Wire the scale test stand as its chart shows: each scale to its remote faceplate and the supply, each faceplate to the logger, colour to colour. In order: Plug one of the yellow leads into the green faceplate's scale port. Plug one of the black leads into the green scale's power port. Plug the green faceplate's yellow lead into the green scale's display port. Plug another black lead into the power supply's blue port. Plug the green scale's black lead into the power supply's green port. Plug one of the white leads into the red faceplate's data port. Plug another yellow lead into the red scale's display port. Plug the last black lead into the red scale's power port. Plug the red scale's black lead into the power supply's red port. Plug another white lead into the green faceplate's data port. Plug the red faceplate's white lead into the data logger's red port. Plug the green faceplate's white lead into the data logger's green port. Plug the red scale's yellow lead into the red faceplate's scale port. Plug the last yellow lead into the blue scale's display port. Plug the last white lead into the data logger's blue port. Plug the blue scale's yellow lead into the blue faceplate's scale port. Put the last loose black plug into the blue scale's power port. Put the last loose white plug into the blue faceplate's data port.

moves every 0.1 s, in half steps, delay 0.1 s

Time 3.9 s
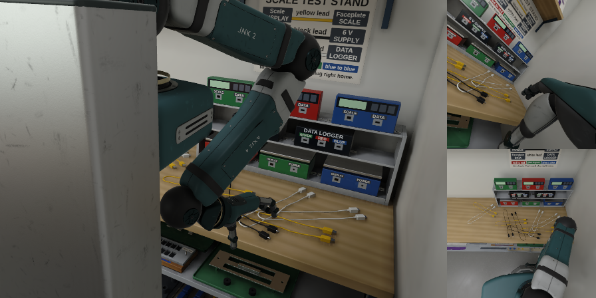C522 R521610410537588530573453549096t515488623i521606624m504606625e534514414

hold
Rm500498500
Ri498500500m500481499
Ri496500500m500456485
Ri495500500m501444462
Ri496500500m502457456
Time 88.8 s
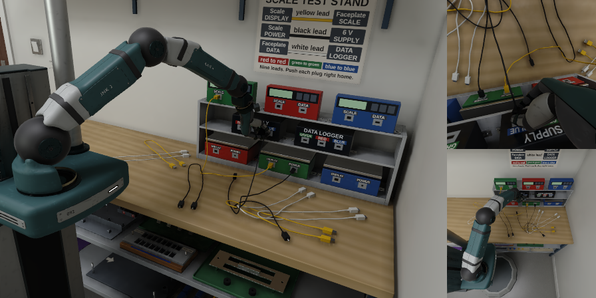C522 R545598544585542532452586515004t515534624i515560626m507544564e451519472

Rt501508498i502491497
Rt501510497i502489496m500501499
Rt501511497i502488496
Rt501513496i502487496
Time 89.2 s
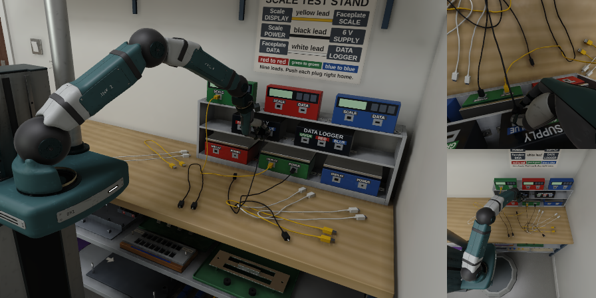C522 R545598544585542532452586515004t515533625i516559626m507545564e451519472

R501500502t501514495i502486495
Rt501518494i503481493
R501498506504506502500t502527489i504473488
R501498509505510504500t502528488i505471486
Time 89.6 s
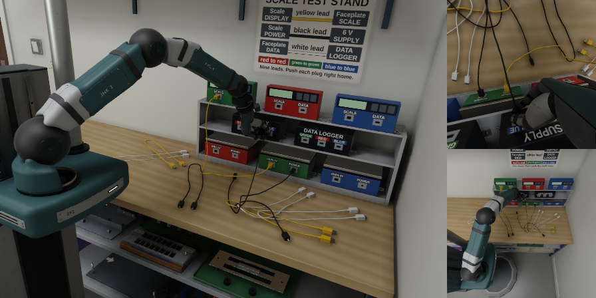C522 R545598545585542530452586517003t516534624i517559626m507545563e451519473

R502500508504506502500
Rt503528488m500500499
R504500507
R503500510
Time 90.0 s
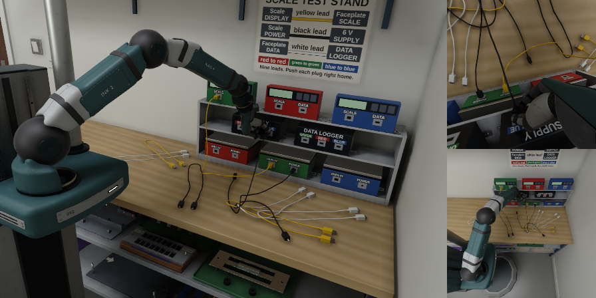C522 R545598545586543529451585519003t516535624i516559626m507545563e452520473

R504500511
R507500512
R508500514
R506500515
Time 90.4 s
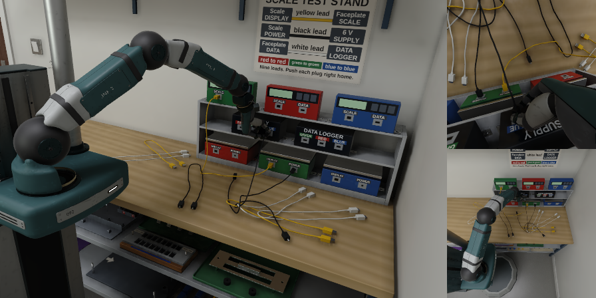C522 R546598546586543529451585519003t517535624i516559626m507545563e452521474

hold
hold
R504500507t501521492i503478491
R503500505t500507498i501492498
R503500505t500499500i500501500
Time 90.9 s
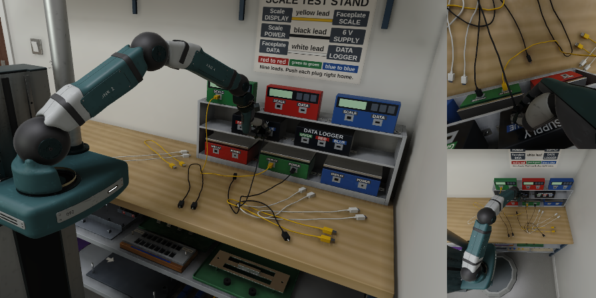C522 R546598546586543529451585519003t517535624i516559626m507545563e452521474

Rt500497500i500503500
Rt500495500i500505500
R500500500t499499500i499501500m500500502
R496498493t499493500i499507500
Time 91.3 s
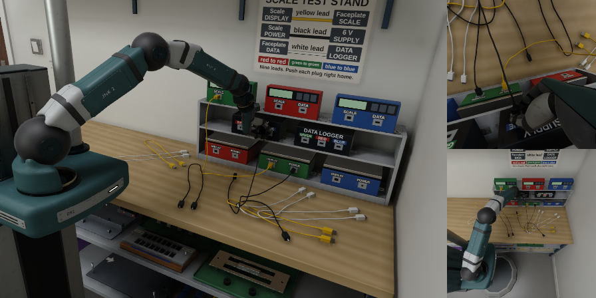C522 R546598547586543529451585519009t517531624i516563626m507545563e452522474

R491498492i499506499m500499506
R483496487t499494500m500497506
R474496483m499498508
R469494479m499500506
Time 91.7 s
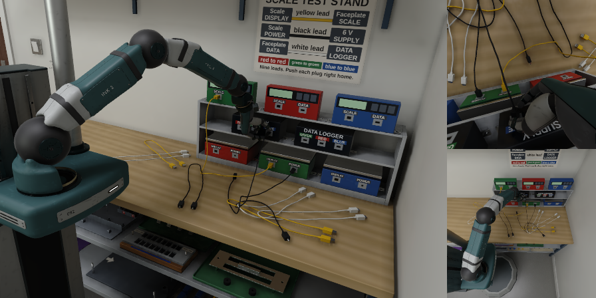C522 R544598545586542529451585519016t516525624i515569625m507543569e450517472

R471494478m500500502
R471492470501502502500m500501502
R472490460502508503500
R468490445507516505500
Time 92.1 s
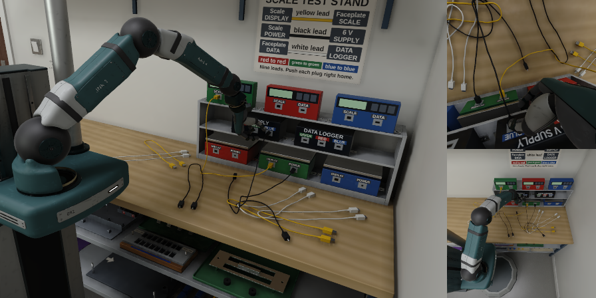C522 R537596539586543528451585521017t515524624i515570625m506543573e445510468

R464494433513526506500
R467510438522540510500
R473528449530552515500
R480540458534560519500
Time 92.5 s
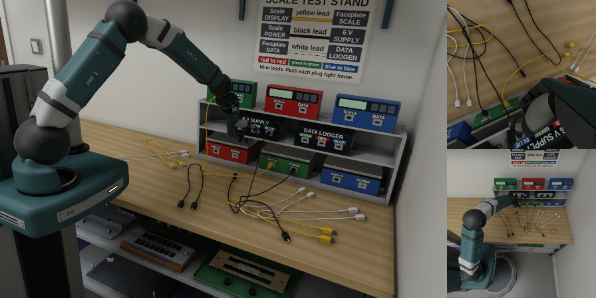C522 R530597526588545513454578543018t515524624i515570625m506544574e440502461

R483544463540564521500
R483548466542562520500
R486548471539556519500
R491538480530542515500
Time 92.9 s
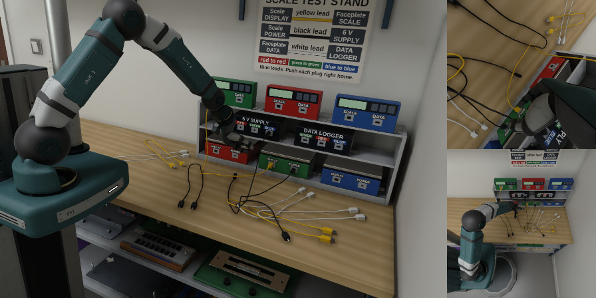C522 R526608517581558488474553580018t515524624i515570625m506544574e441502460

R494526490519528510500
hold
R499502498503504501500
R500500500
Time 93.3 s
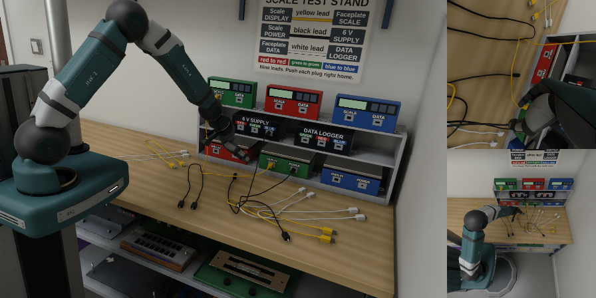C522 R525612514574564482486542590018t515524624i515570625m506544574e442503460

hold
R500500500 B499500501
B490500501
B475500501
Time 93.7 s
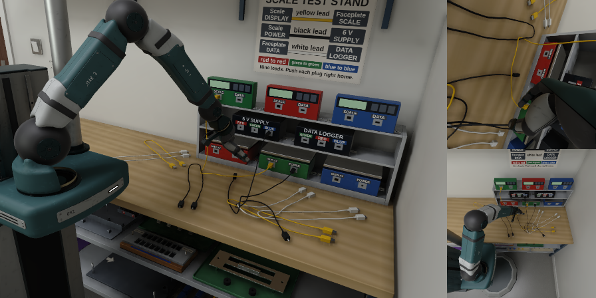C522 R524613515574565482486541590018t515524624i515570625m506544574e440503461

B463500500
B460500501
B467500501
B481500500
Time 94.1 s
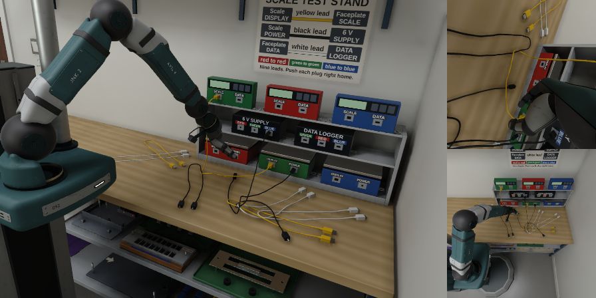C522 R510612522574564482486541590018t515524624i515570625m506544574e426503468

hold
hold
hold
hold
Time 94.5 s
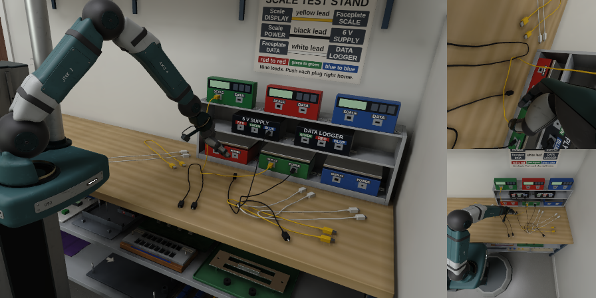C522 R508613523574565482486541590018t515524624i515570625m506544574e425503468

hold
hold
R501504502507510505500
R503508505518524508500
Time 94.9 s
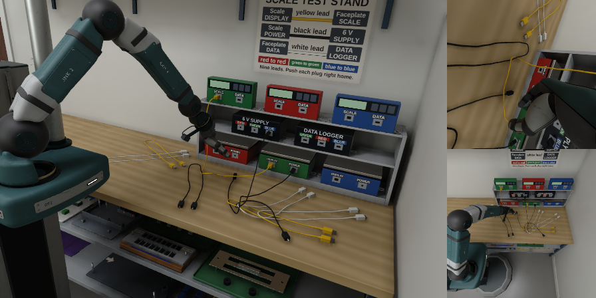C522 R508613523574565482487541590018t515524624i515570625m506544574e425503469

R508514509532542516500
R511518512545556522500
R514522513554564526500
R513524511560568528500
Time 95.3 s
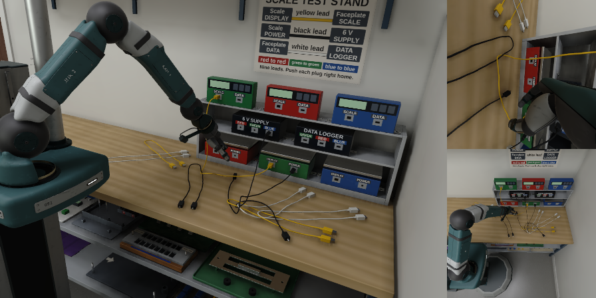C522 R509617525557580479516514598018t515524624i515570625m506544574e429507470

R513524511563568528500
R512524509563566528500
R512526509565564529500
R511528507568562530500
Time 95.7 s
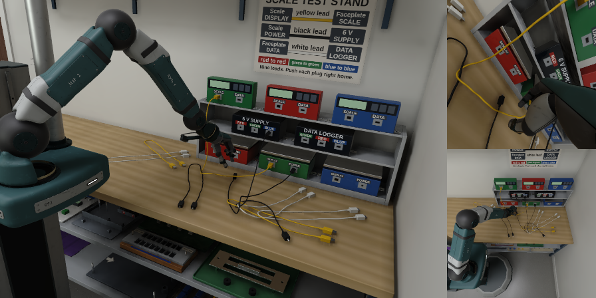C522 R511623528530595498563481575018t515524624i515570625m506544574e434511471

R512528505568560530500
R511530503569558532500
R509532504572556532500
R509534504574554531500
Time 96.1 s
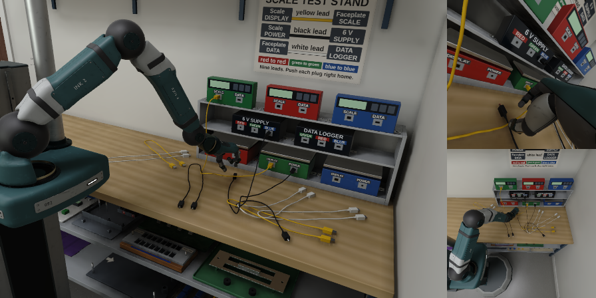C522 R513629531516591538593473526018t515524624i515570625m506544574e439518473

R509534504571548531500
R507530505565542529500
R504522502550530522500
R503514501530518512500
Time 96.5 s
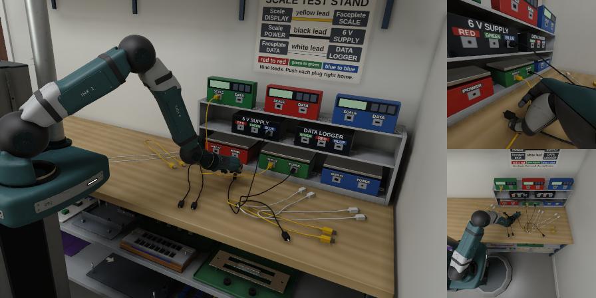C522 R515635533517566573598493483018t515524624i515570625m506544574e444526476

R502508499516510507500
R502504499506504503500
hold
hold
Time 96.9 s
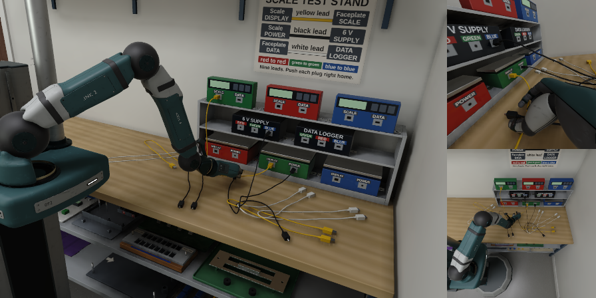C522 R515636534519559579597500476018t515524624i515570625m506544574e445528476

hold
R505502504t500502500i500499500
R508504509498498501500t500507499i500494499m500500499
R511510512496498500500t500502500i500499500m500500501
R511516512496498500500t500507499i500494499m500500499
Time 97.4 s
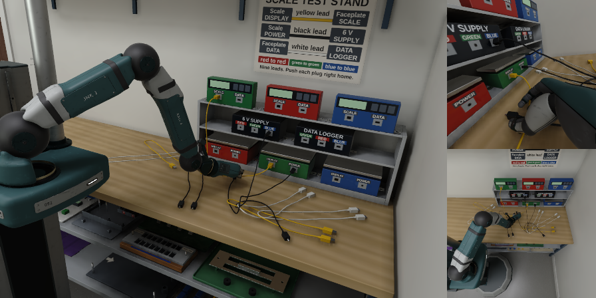C522 R516637535519560578597500477013t515528624i515567625m506544573e446530477

R509518511497498502500t500501500i500500501m500500501
R505518509t500506499i500494499m500500498
R502512503t500496501i500501501m500500501
R501508502
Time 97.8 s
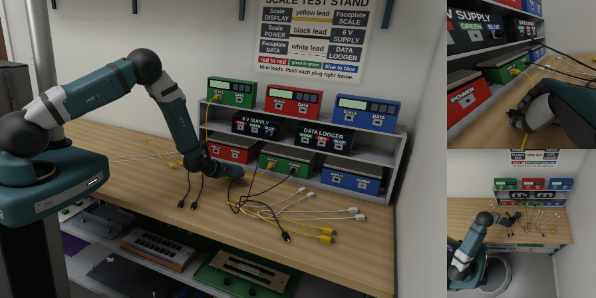C522 R518641537517561577598500478008t516531624i515564625m506543573e447533478

hold
hold
Rt499506500i500494500
Rt499506500
